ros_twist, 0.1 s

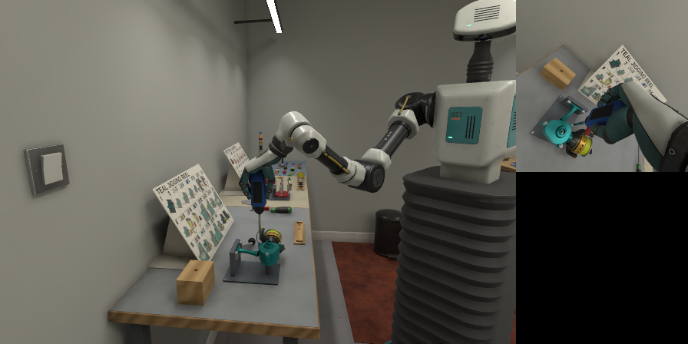R 605 -331 1051, -8 -10 -99, 70 -71 1, 35, tips 15 23 124, 22 72 125, 4 73 126, -13 73 121, -28 68 109. Base. Camera 1112 338 1300, -59 -78 -21, -79 61 -2

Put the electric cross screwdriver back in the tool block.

twist: {linear: {x: -0.005, y: -0.006, z: -0.016}, angular: {x: 0.00, y: 0.00, z: 0.00}}
gripper: {position: 0.020}
thumb: {thumb_x: 0.000, thumb_y: 0.000, thumb_z: 0.000}
index: {index_x: 0.000, index_y: 0.000, index_z: 0.000}
middle: {middle_x: 0.000, middle_y: 0.000, middle_z: 0.000}
ring: {ring_x: 0.000, ring_y: 0.000, ring_z: 0.000}
little: {little_x: 0.000, little_y: 0.000, little_z: 0.000}
cmd_vel: {linear: {x: 0.000, y: 0.000}, angular: {z: 0.00}}
